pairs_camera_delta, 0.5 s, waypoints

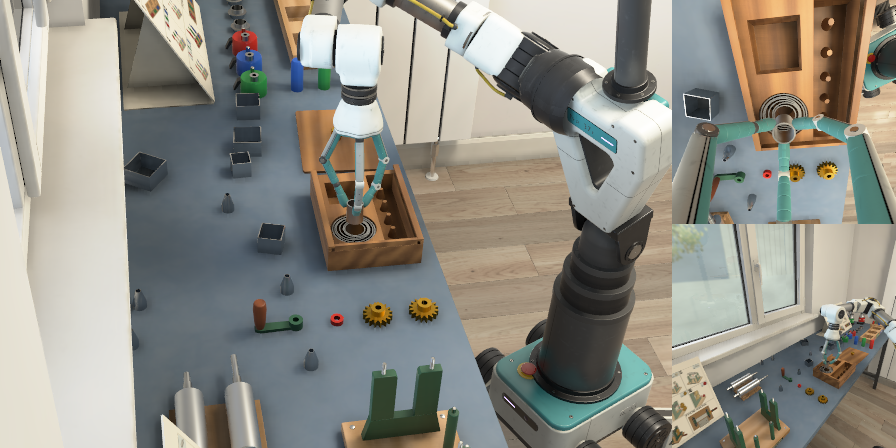R 34 -35 1885, -2 86 52, 90 24 -36, 25, tips 0 -18 199, 16 9 199, -17 10 199. Base. Camera 1287, 3 -76 -64

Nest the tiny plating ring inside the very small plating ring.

position x=+0 y=+11 z=+12 rotation rx=+0.1 ry=+0.1 rz=+0.0 grip=-15 thumb thumb_x=+0 thumb_y=+9 thumb_z=-3 index index_x=-12 index_y=-7 index_z=-4 middle middle_x=+13 middle_y=-8 middle_z=-4 | base forward=+0 left=+0 turn_left=+0.0
